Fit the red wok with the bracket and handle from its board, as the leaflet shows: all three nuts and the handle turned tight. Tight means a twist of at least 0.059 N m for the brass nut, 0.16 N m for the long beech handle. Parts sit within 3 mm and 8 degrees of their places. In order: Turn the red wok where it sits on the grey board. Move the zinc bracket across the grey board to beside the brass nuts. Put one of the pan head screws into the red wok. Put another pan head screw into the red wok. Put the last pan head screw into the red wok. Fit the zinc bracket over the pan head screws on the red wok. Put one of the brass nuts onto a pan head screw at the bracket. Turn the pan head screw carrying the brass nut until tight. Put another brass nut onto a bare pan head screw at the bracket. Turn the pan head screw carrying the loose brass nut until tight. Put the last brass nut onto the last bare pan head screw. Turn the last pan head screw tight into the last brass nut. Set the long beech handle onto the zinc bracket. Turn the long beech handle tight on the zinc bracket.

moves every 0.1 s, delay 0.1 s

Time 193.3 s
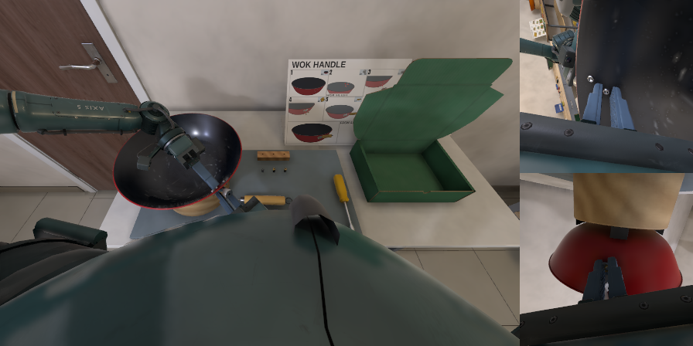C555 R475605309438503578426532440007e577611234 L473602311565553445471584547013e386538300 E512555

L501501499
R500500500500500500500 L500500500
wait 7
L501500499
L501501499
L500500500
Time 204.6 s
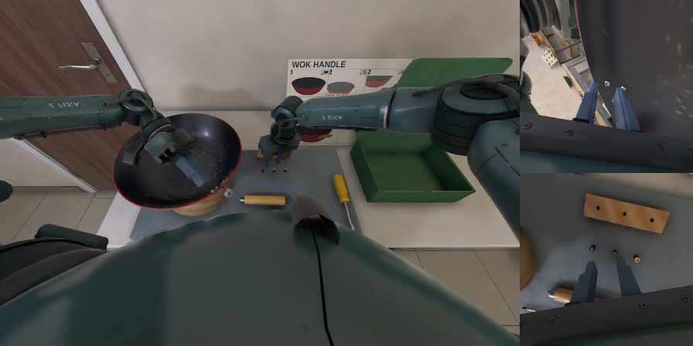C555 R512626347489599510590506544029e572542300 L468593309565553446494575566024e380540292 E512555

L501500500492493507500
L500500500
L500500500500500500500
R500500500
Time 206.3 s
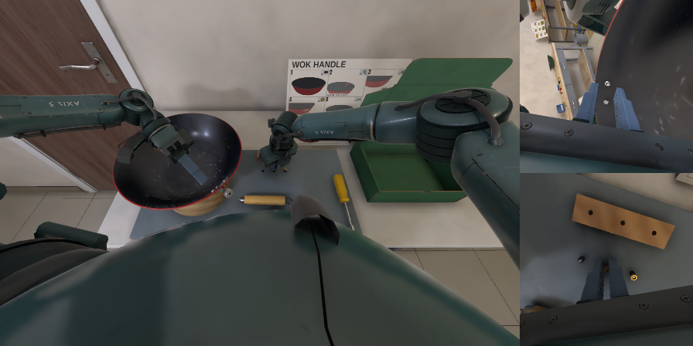C555 R513636349492598515587500549008e570546300 L468593309565553445471584547024e381539292 E512555

hold
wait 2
R500498500
R500493499499500500500
R499483496497502502500
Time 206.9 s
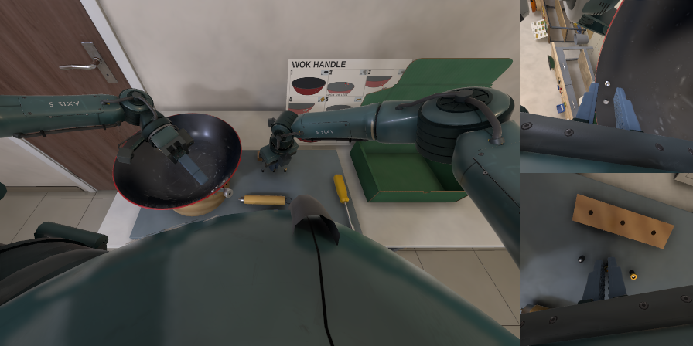C555 R513635349492599515587500548007e570546300 L468593309565553445471584547024e381539292 E512555

R497475491494505504500
R494477480487512508500
R489484469480517511500e515499496
R488487464477519513500e516506496
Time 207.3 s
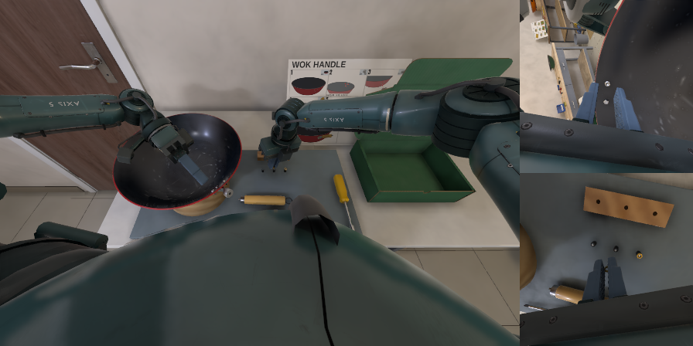C555 R511626343484599503592514536007e574542299 L468593309565553445471584547024e381539292 E512555

R487487464476520514500e519509494
R488487464475519514500
R488486465475518514500
R487486466474518514500
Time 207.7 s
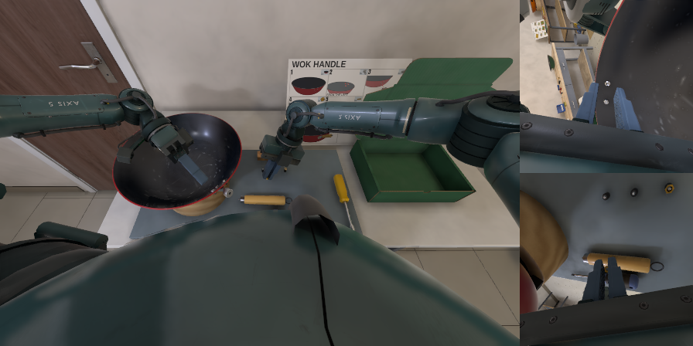C555 R506620327461589477592540499007e582546297 L468593309565553445471584547024e381539292 E512555

R487486468474518513500
R487486470474518513500
R488485472475517513500
R488485472474517513500
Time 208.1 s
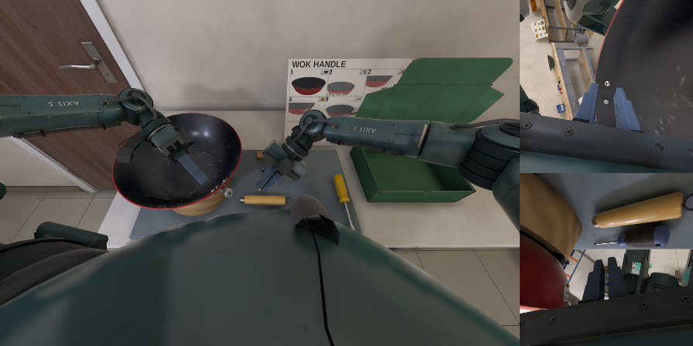C555 R500614314436567461577549459007e590554292 L468593309565553445471584547024e381539292 E512555

R487485473473516513500
R487485474472515513500
R487485476472515512500
R488486477472515513500
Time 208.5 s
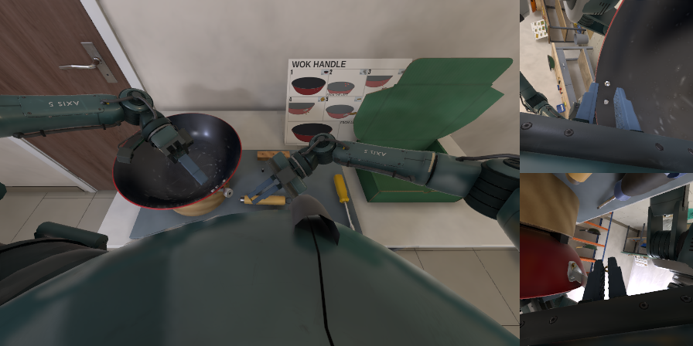C555 R494608302416535458554537425007e597564284 L468593309565553445471584547024e381539292 E512555

R488487479472514513500
R488489482472513513500
R488491484472513513500
R489494487472514513500
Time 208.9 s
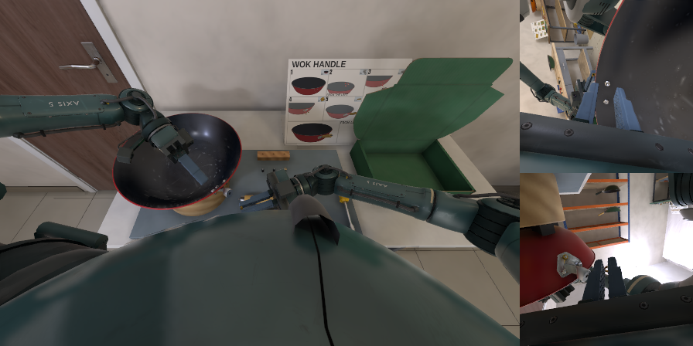C555 R489602294405502469531509405007e601577273 L468593309565553445471584547024e381539292 E512555

R489494489472514514500
R489496492472514514500
R490497495473513514500
R490498498473514514500
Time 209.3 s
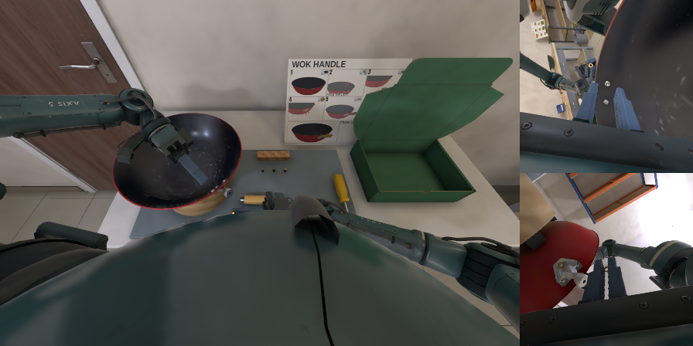C555 R484600290404474494513473405007e600591258 L468593309565553445471584547024e381539292 E512555

R490499501473514514500
R490499504473514514500
R491499506474514514500
R494500506478511512500
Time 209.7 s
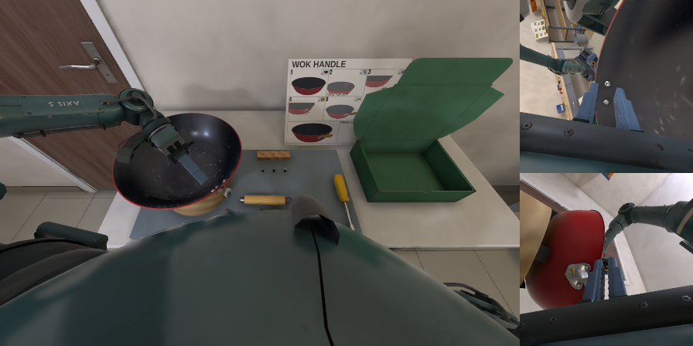C555 R480599291414458527505439421007e592604241 L468593309565553445471584547024e381539292 E512555

R496500505484508509500
R498500503492504504500
hold
R500500500500500500500
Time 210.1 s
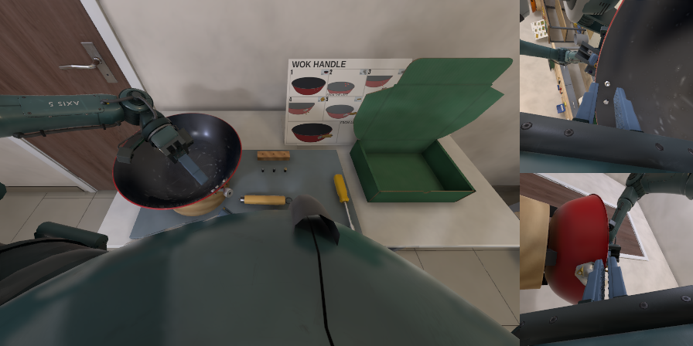C555 R478599292422456544505425434007e584609229 L468593309565553445471584547024e381539292 E512555

hold
L500500500500500500489
R498501504 L502502498
R497501508500500501500 L505504496500500500487
R495502513 L506506495
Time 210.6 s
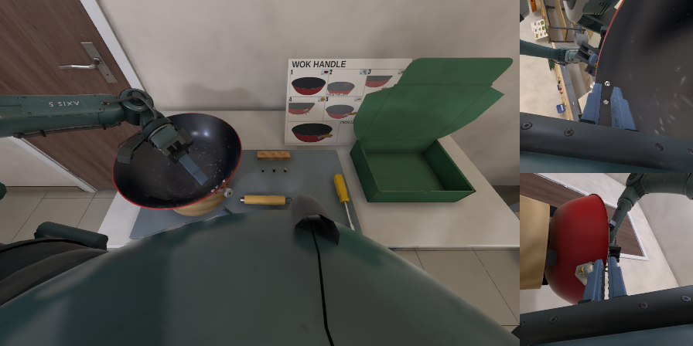C555 R478599293422456544505425434007e584609230 L469594309565553445471584547013e381539292 E512555

R493503516499500501500 L505505495
R493502516 L503503497
R494500513
R495500509500500500500
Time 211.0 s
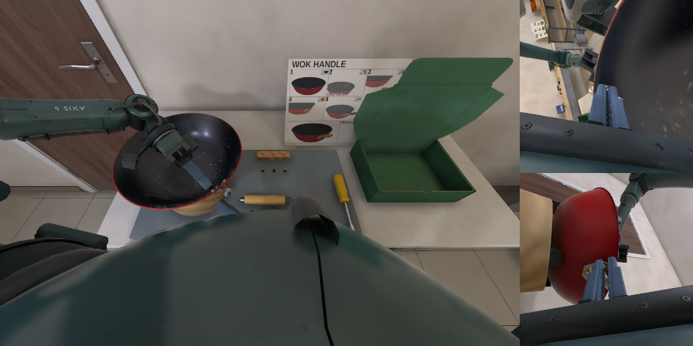C555 R475600299422455544506425434007e580610234 L471596307565553445471584547004e381540293 E512555

R496499506
R497498503
R498498502
R498498502
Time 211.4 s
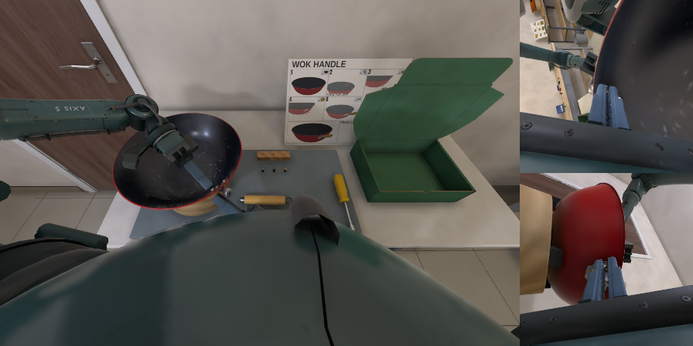C555 R473599302422455544506425434007e578610237 L471596307565553445471584547004e381540293 E512555

R498499502
R498499501
hold
hold
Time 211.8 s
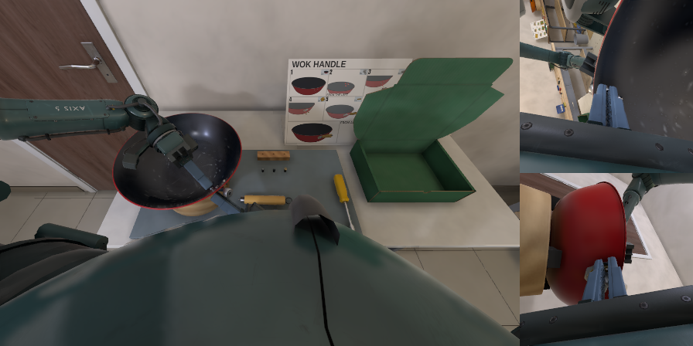C555 R473599303422455544506425434007e577610237 L471596307565553445471584547004e381540293 E512555

L500500500500500500513
hold
hold
hold
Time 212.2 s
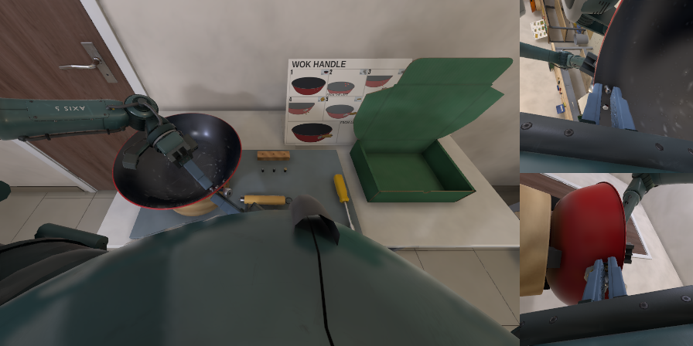C555 R473599303422455544506425434007e577610237 L471596307565553445471584547017e381540293 E512555

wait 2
L501501499
L502502498
L503503498
L503502498
